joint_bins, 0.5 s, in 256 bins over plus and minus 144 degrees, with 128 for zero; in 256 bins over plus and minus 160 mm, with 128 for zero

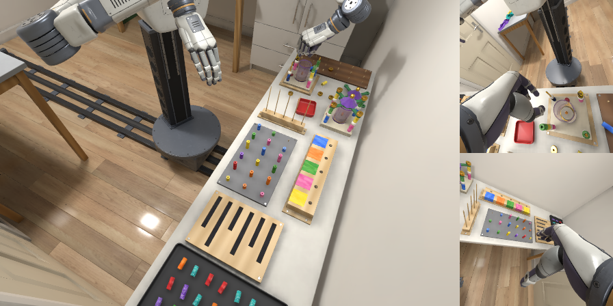R joints 91 46 -69 123 -114 97 -110, 503 -149 1088, 0 0 -100, 100 0 0, 96, tips 15 -12 123, 21 106 124, 4 106 125, -13 107 122, -28 104 102. L joints 94 52 -100 74 128 -100 -101, 504 318 962, -11 8 -99, 60 80 0, 13, tips 15 -27 124, 15 -66 125, 6 -43 74, -10 -40 66, -22 -39 60. Torso joints 674. Base. Camera 1014 -471 1517, -44 38 -81, 61 79 4

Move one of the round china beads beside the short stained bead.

128 128 128 128 128 128 128 255 128 128 128 128 128 128 128 128 128 128 128 128 128 128 128 123 124 124 132 121 127 120 33 128 128 128 128 128 128 128 128 128 128 128 128 128 128 128 128 128 128 128
